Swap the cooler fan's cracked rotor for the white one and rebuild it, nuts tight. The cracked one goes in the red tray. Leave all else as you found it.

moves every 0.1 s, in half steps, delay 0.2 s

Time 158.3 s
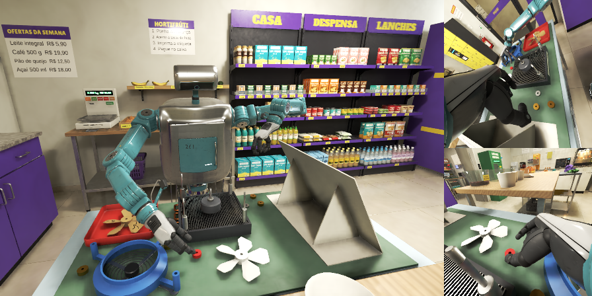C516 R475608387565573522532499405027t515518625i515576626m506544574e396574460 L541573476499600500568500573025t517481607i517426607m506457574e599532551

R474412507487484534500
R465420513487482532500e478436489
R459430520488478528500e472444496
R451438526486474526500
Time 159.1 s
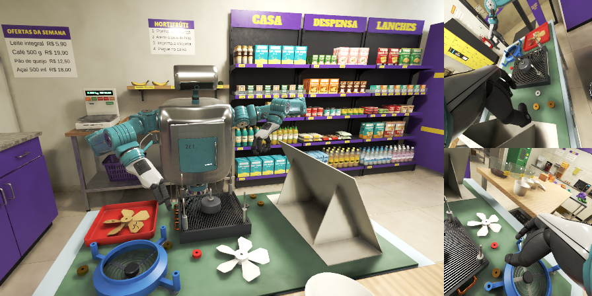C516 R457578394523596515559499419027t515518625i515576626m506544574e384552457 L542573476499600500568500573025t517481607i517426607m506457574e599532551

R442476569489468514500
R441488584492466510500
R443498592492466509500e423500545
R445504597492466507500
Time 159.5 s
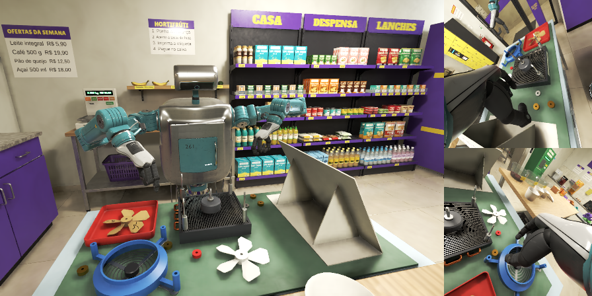C516 R444572408509599509576499435027t515518625i515576626m506544574e371550463 L541573476499600500568500573025t517481607i517426607m506457574e599532552

R444508598492466507500
R447506595493468505500
R451506586495470505500
R460506573495474503500
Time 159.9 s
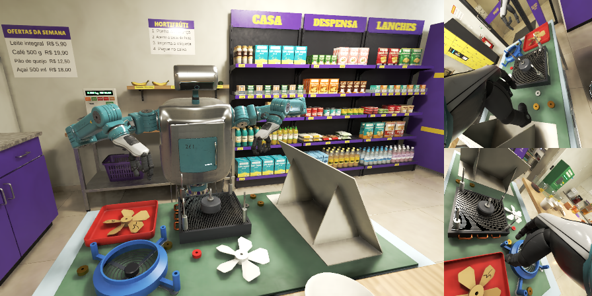C516 R431573428502600503589499455027t515518625i515576626m506544574e354551475 L541573476499600500568500573025t517481607i517426607m506457574e599532552

R470504555498480502500
R480502535500488500500
R493502515500494500500
hold
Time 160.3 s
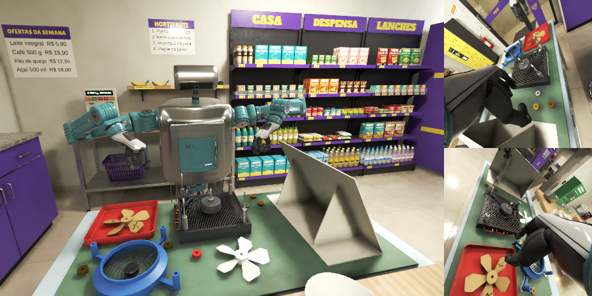C516 R424574440500600499595499469027t515518625i515576626m506544574e346550485 L541573476499600500568500573025t517481607i517426607m506457574e599532552

hold
hold
hold
hold
hold
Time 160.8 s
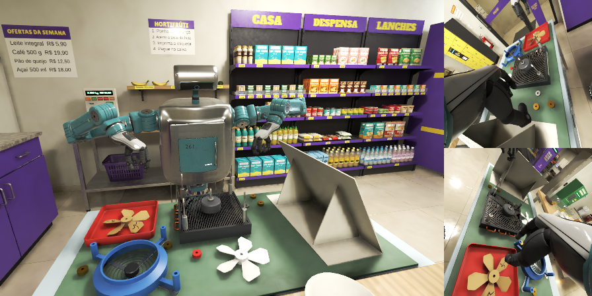C516 R424574441500600499595499470027t515518625i515576626m506544574e346550485 L541573476499600500568500573025t517481607i517426607m506457574e599532551

L502500502
R503500505 L503500505 B502498500
R508500510 L508500510 B504495500
R509500514 L510500512 B506493500
R512500519 L512500519 B508492500
R516500522 L516500522 B509491500
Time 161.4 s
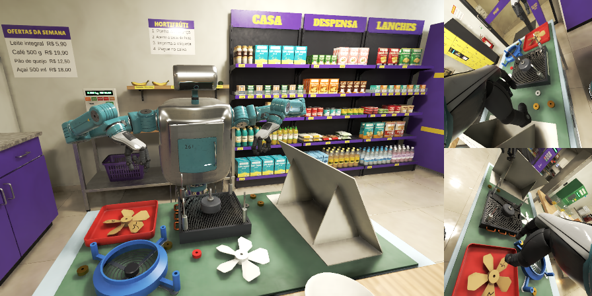C516 R424574441500600499595500470027t515518625i515576626m506544574e345550483 L542573476499600500568501573025t517481607i517426607m506457574e598534552

R518500522 L518500522 B509490500
R516500522 L516500522 B509490500
R514500519 L514500521 B508491500
R513500517 L513500517 B507493500
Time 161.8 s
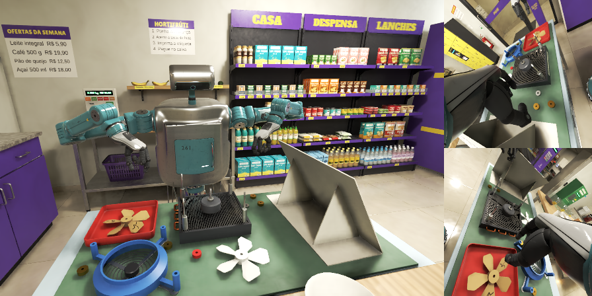C516 R424574440500600499595500470027t515518625i515576626m506544574e341550478 L542573476499600500568501573025t517481607i517426607m506457574e595539553

R511500515 L510500512 B505494500
R508500510 L507500508 B503496500
L503500505
hold
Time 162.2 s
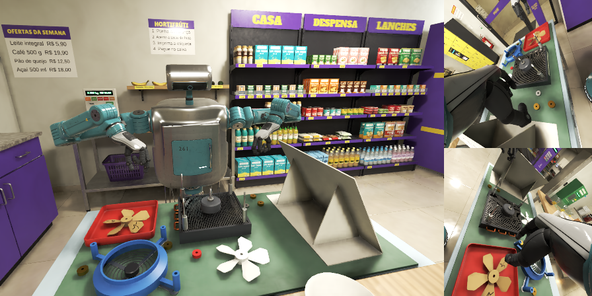C516 R424574440500600499595500470027t515518625i515576626m506544574e340550475 L541573476499600500568501573025t517481607i517426607m506457574e593542553

hold
hold
hold
L491500467500492500500t499503500i499496500
L480500432500486500500
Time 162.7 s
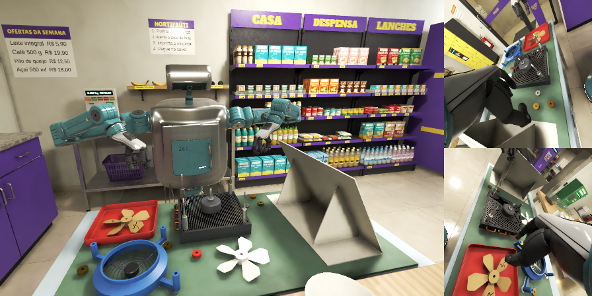C516 R424574441500600499595499470027t515518625i515576626m506544574e340550475 L542573476499600500568500573025t517481607i517426607m506457574e593542553

L473500408500480500500
L468500399500478500500
L467500395498476500500t500501500e474438402
L468500391498476500500e464440402
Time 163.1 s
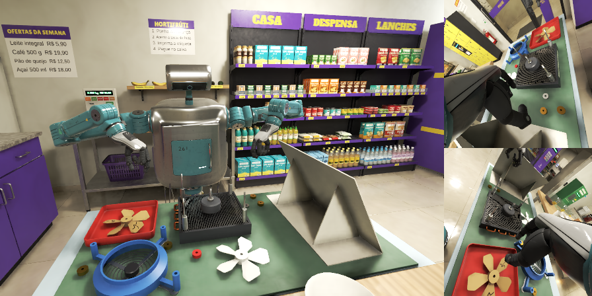C516 R424574440500600499595500470027t515518625i515576626m506544574e340550475 L538573462499600501559500580029t516484607i516422607m506457574e592530537

L468500391498476500500e457450405
L468500393498476500500e451462406
L466500392498476500500e444470408
L466500390496476499500e437476411
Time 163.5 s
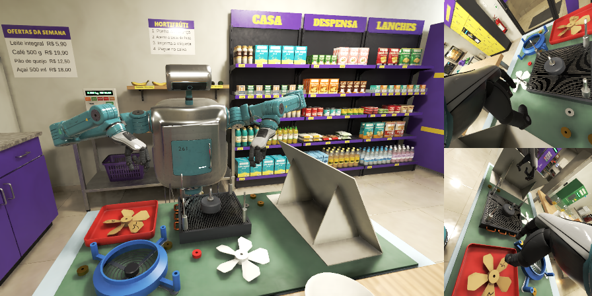C516 R424574440500600499595500470027t515518625i515576626m506544574e340550475 L531574439500600501545499589030t516484607i516422607m506457574e583519516

L468500391496476499500e433486414
L468498391498474502500e424490416
L468500391498474502500
L468506391498474500500
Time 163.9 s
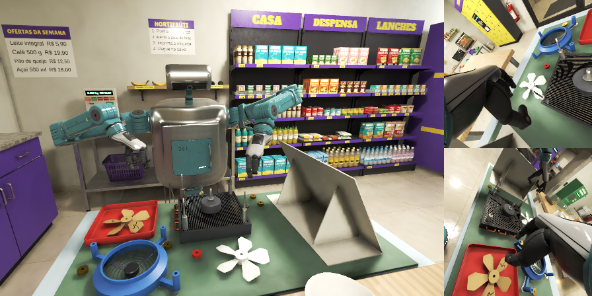C516 R424574441500600499595500470027t515518625i515576626m506544574e340550475 L524573416500600501528499596030t516484607i516422607m506457574e568515497

L470522400498474500500
L472542410496472499500
L482570433497470497500
L489594457498470498500
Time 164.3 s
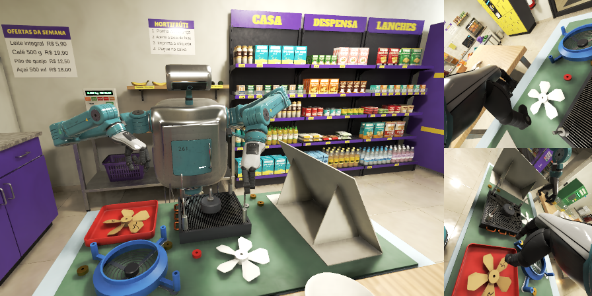C516 R424574440500600499595500470027t515518625i515576626m506544574e340550475 L518577394499600501510499600030t516484607i516422607m506457574e550521481

L494608480498474500500e473564472
L499610494498476500500e492574482
L502606498498478500500e493572486
L500598498498480500500e484560490
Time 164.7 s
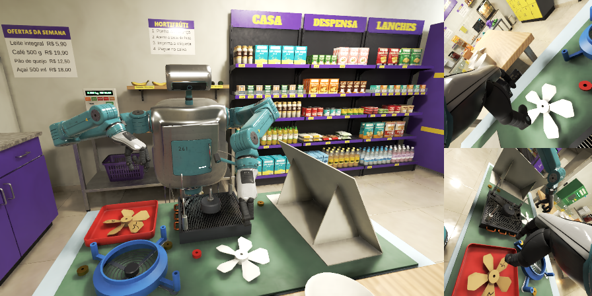C516 R424574441500600499595500470027t515518625i515576626m506544574e340550475 L515597386500600501489499599030t516484607i516422607m506457574e543535474

L498578500498484500500
L500554502500488500500
L502528500
L500510500
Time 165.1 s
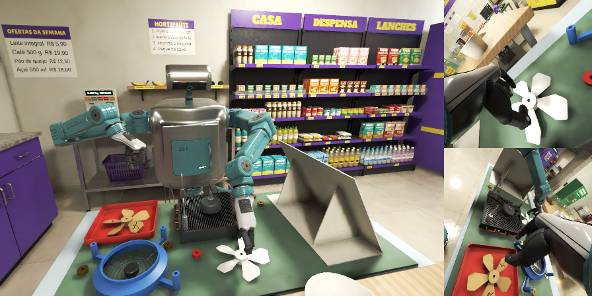C516 R424574440500600499595499470027t515518625i515576626m506544574e340550475 L515615386500600500476500597030t516484607i516422607m506457574e539545472

hold
hold
hold
hold
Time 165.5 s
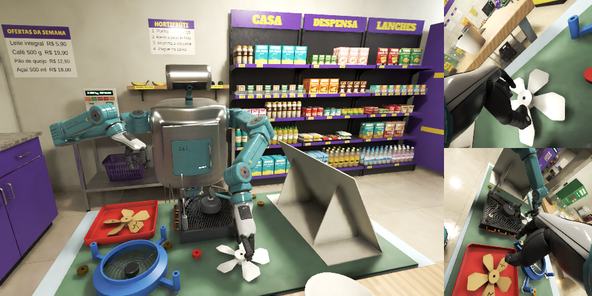C516 R424574441500600499595500470027t515518625i515576626m506544574e340550475 L515618386500600500474500597030t516484607i516422607m506457574e539546472

hold
L500512500
L500524500498502500500
L500528502
L502524500500502500500
L500514500
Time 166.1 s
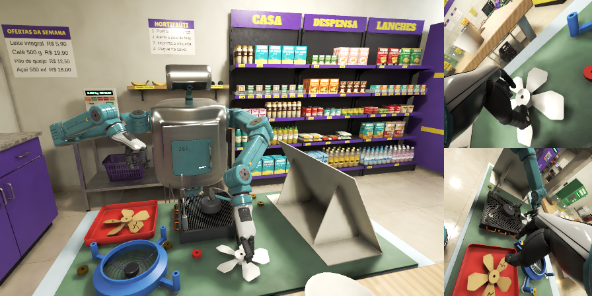C516 R424574440500600499595500470027t515518625i515576626m506544574e340550475 L515621386500600500475500597030t516484607i516422607m506457574e539548472

hold
L500508500
hold
Lt501498500i500503500
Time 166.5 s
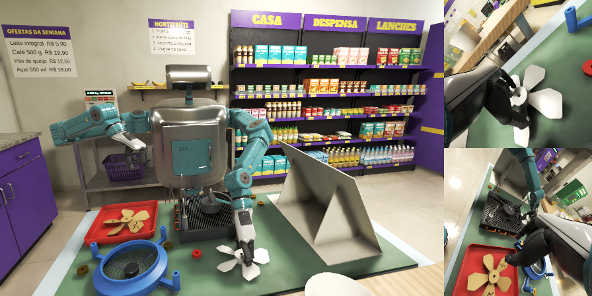C516 R424574441500600499595499470027t515518625i515576626m506544574e340550475 L515622386500600500476500597030t515484607i516422607m506457574e538549472

Lt501495499i500505500
Li501505500
Lt501495500i501505500
Li501505500
Li501505500
